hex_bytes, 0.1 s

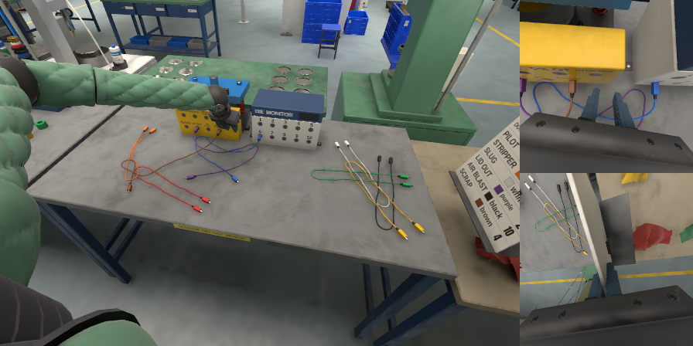R 686 297 429, -20 98 4, 96 20 -20, 4. L -120 585 849, 15 88 46, 92 4 -38, 25. Base. Head 19 44. Camera 677, 0 71 71, 100 0 0

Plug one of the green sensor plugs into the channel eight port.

8048068038077FF800FFF85A9457E47CC7DE891C60800800800800800
